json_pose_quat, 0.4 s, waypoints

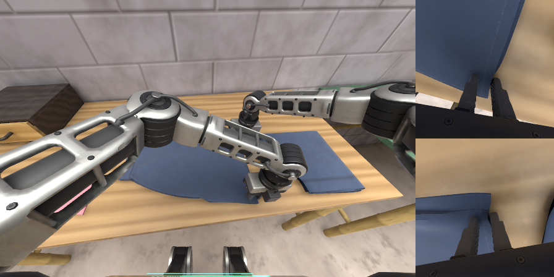R 508 -130 815, -1 12 -99, 12 -99 -12, 19. L 282 -151 815, -1 11 -99, 12 -99 -11, 21. Base. Head 0 48. Camera 118 0 1278, 67 0 -74, 0 -100 0
{"right": {"position": [0.508, -0.130, 0.815], "rotation": [0.060, -0.996, -0.060, 0.002], "gripper": 0.019}, "left": {"position": [0.282, -0.151, 0.815], "rotation": [0.056, -0.997, -0.062, 0.000], "gripper": 0.021}, "base": [0.000, 0.000, 0.000], "head": [0.001, 0.839]}

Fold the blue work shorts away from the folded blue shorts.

{"right": {"position": [0.507, -0.124, 0.812], "rotation": [0.072, -0.996, -0.060, 0.005], "gripper": 0.009}, "left": {"position": [0.281, -0.145, 0.813], "rotation": [0.071, -0.996, -0.062, 0.006], "gripper": 0.010}}
